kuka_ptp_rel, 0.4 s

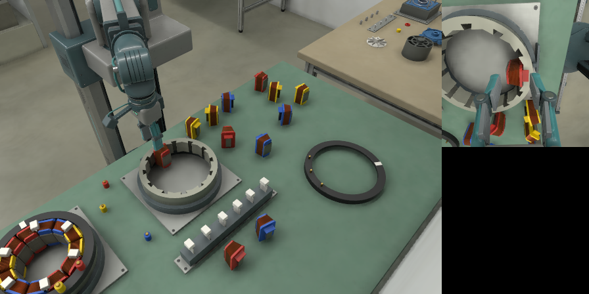R joints 25 96 11 3 0 -96 65, 477 -199 133, 0 0 -100, -100 0 0, 41. Torso joints 658. Base. Camera 1067 -491 767, -51 46 -73, 69 73 -1

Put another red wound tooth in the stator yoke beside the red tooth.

PTP_REL {A1 0.18, A2 -0.05, A3 0.3, A4 0.3, A5 0.08, A6 0.01, A7 -0.17}
SET_base({forward 0.0, left -4.5, turn_left 0.00})
